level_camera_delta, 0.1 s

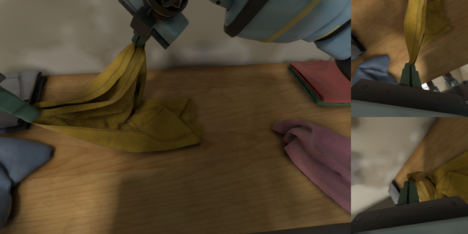R -82 187 368, -48 74 47, 71 64 -29, 2. L -216 183 154, 12 98 16, 84 -2 -54, 3. Base. Head -5 52. Camera 397, 0 79 62, 100 0 0

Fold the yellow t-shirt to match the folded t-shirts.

R532475503495510502499 L507474510506512498498 B500500500
